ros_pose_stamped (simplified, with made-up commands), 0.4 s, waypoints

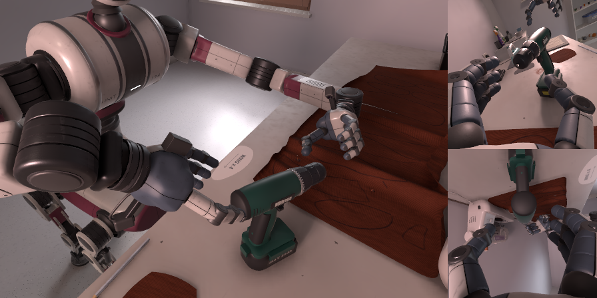R 697 -225 250, 34 68 -65, -90 44 0, 84, tips 0 -52 145, 23 50 147, 0 50 147, -23 50 147. L 785 65 192, 6 -100 0, -86 -5 -50, 68, tips 0 44 145, 23 -42 147, 0 -42 147, -23 -42 147. Camera 880 -495 580, -43 67 -60, 84 55 1
right_pose: {position: {x: 0.6968, y: -0.2252, z: 0.2505}, orientation: {x: -0.478, y: 0.771, z: 0.222, w: 0.357}}
right_gripper: {position: 0.0838}
right_thumb: {thumb_x: 0.0000, thumb_y: -0.0515, thumb_z: 0.1453}
right_index: {index_x: 0.0230, index_y: 0.0500, index_z: 0.1465}
right_middle: {middle_x: 0.0000, middle_y: 0.0500, middle_z: 0.1465}
right_ring: {ring_x: -0.0230, ring_y: 0.0500, ring_z: 0.1465}
left_pose: {position: {x: 0.7850, y: 0.0649, z: 0.1922}, orientation: {x: 0.371, y: -0.602, z: 0.623, w: 0.336}}
left_gripper: {position: 0.0679}
left_thumb: {thumb_x: 0.0000, thumb_y: 0.0436, thumb_z: 0.1453}
left_index: {index_x: 0.0230, index_y: -0.0420, index_z: 0.1467}
left_middle: {middle_x: 0.0000, middle_y: -0.0420, middle_z: 0.1467}
left_ring: {ring_x: -0.0230, ring_y: -0.0420, ring_z: 0.1467}

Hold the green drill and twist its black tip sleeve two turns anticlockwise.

right_pose: {position: {x: 0.7073, y: -0.1965, z: 0.2214}, orientation: {x: -0.477, y: 0.769, z: 0.222, w: 0.361}}
right_gripper: {position: 0.0746}
right_thumb: {thumb_x: 0.0000, thumb_y: -0.0475, thumb_z: 0.1453}
right_index: {index_x: 0.0230, index_y: 0.0455, index_z: 0.1465}
right_middle: {middle_x: 0.0000, middle_y: 0.0455, middle_z: 0.1465}
right_ring: {ring_x: -0.0230, ring_y: 0.0455, ring_z: 0.1465}
left_pose: {position: {x: 0.7904, y: 0.0505, z: 0.1912}, orientation: {x: 0.358, y: -0.609, z: 0.616, w: 0.349}}
left_gripper: {position: 0.0629}
left_thumb: {thumb_x: 0.0000, thumb_y: 0.0417, thumb_z: 0.1449}
left_index: {index_x: 0.0230, index_y: -0.0395, index_z: 0.1467}
left_middle: {middle_x: 0.0000, middle_y: -0.0396, middle_z: 0.1467}
left_ring: {ring_x: -0.0230, ring_y: -0.0396, ring_z: 0.1467}
